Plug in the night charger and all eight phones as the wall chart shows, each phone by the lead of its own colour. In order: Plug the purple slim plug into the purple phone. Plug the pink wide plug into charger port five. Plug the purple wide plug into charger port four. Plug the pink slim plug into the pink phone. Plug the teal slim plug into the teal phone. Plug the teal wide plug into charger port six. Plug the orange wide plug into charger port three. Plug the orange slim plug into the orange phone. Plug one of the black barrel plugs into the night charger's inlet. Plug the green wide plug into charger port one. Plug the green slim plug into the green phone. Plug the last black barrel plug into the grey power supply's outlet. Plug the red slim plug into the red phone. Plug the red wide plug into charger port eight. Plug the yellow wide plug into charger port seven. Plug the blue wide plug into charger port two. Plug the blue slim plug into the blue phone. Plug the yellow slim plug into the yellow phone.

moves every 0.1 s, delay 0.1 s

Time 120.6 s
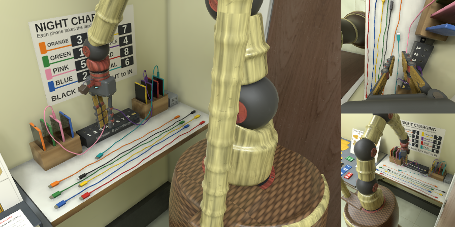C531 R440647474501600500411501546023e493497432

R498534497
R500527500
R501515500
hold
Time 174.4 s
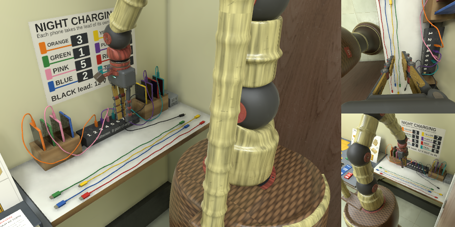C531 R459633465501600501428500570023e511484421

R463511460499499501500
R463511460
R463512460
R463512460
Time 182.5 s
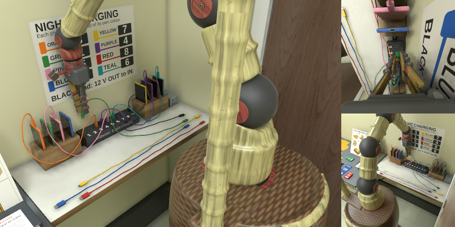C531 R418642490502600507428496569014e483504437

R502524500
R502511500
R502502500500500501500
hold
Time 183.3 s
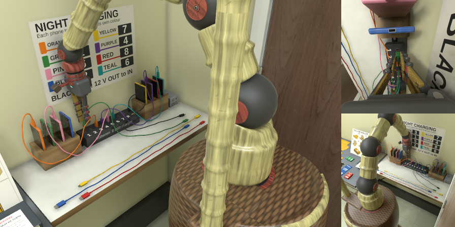C531 R418650490502600508428496569014e479509439

R496504493512501489500
R496503493512501489500
Re479507495
R501500499503500497500
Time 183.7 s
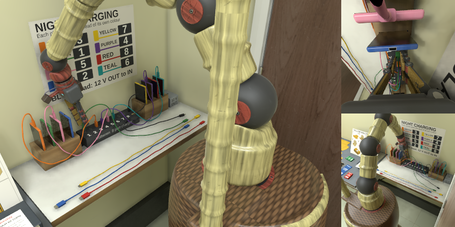C531 R416652488516596523428496569014e473513434

R502501501
R502504500
R501506499
R501506499
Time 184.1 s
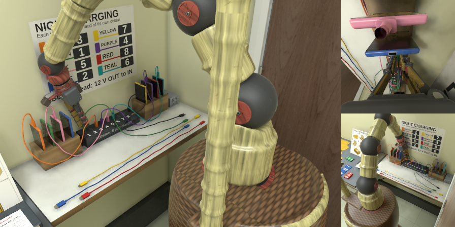C531 R416654488517596523428496569014e470514434

R501507499
R501508499
R501508499
hold
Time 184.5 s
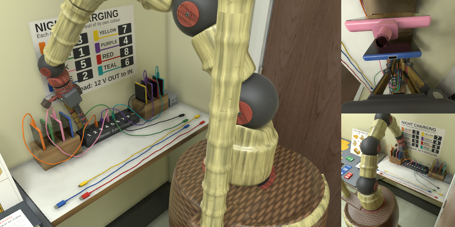C531 R416655488518595524428496569014e469515434

hold
hold
R501505499
R501506499500500501515
R501504500500500501506
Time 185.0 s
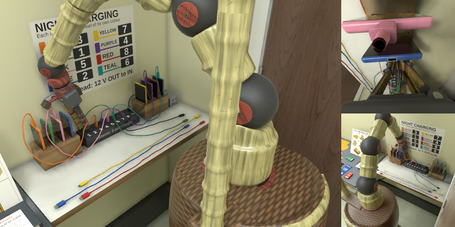C531 R416656488518595524428496569014e469516434

R501501500500500501510
R501500500
hold
R503496500
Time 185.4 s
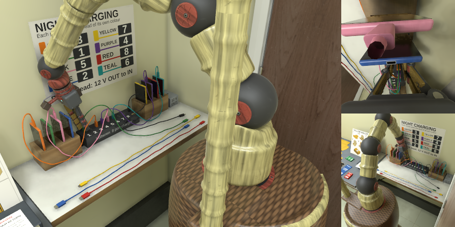C531 R415657488517596524428496569025e469516434

hold
hold
R501497500
R502484501
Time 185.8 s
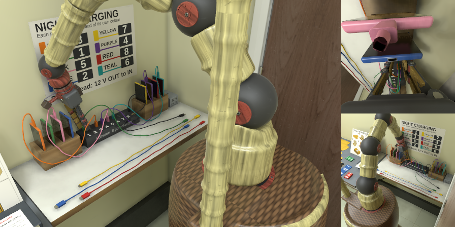C531 R416656488517596524428496569024e469515434

R503468502
R504451502
R508446501499500500496
R518449498498500501500
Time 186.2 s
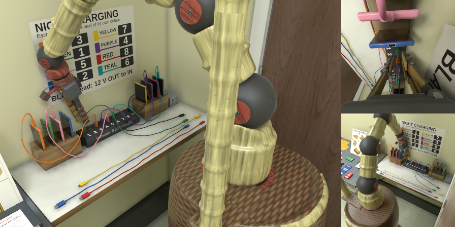C531 R416646488517596524428495569024e474509432

R532460494496501502500
R545476490494501504506
R553489487492500505500
R557498485491500505500
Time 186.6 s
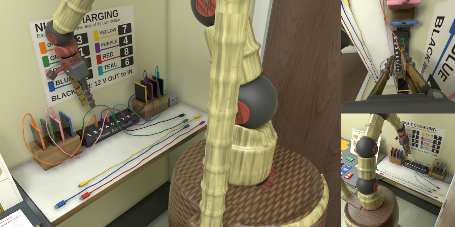C531 R427630486513597520428495569020e487495428

R556499485492500504500
R556500486492500504500
R557501490492500505500
R557503499492500505500
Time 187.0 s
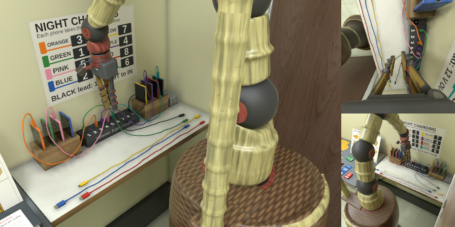C531 R450629480506599509428498569020e503487426

R557505508493500504500
R553507519
R549509527499499500500
R544511534500499499500
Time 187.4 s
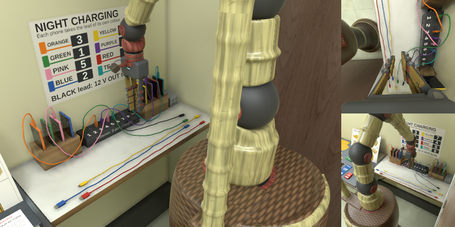C531 R472632483499600500428499569020e516484428

R542512537
R540512539
R540512540501499499500
R540512540
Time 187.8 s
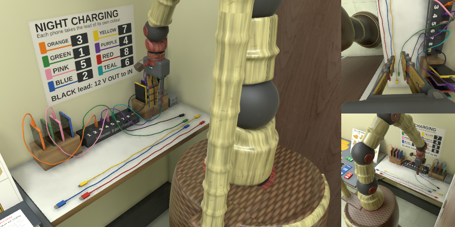C531 R489637497499600499427500569020e521487438

R540512540
R539511541501499499500
R538513540
R536516537
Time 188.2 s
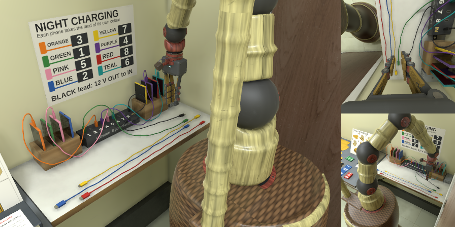C531 R505642514499600499427500568020e526493450

R531522532
R521529522
R511535512
R504534503
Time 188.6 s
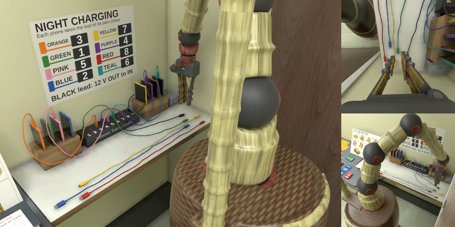C531 R517651527499600498426500568020e531501462

R501528500
R499515499
hold
R499498499501499499500
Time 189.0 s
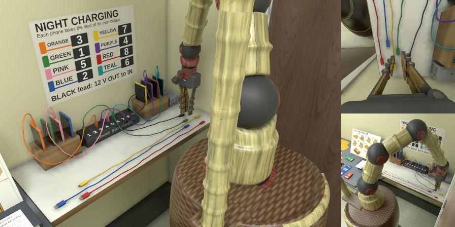C531 R519663528499600499426500568020e530509468

hold
R500499499
hold
hold
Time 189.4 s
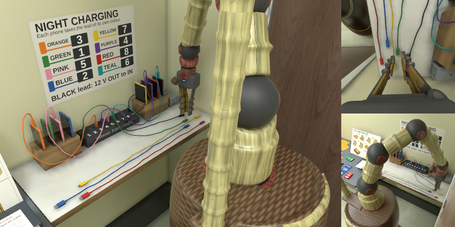C531 R518663529500600500426501567020e530509468

R500498498
R499498497
hold
hold
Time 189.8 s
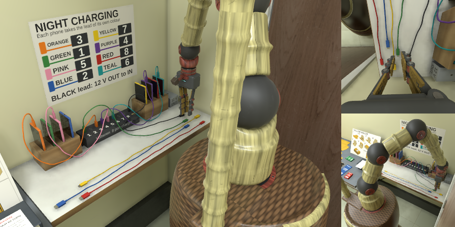C531 R518663528500600500426501567020e530508468

hold
R496503494500502501500
R491508489500504501500
R489511487501504500500
R491510490501503500500
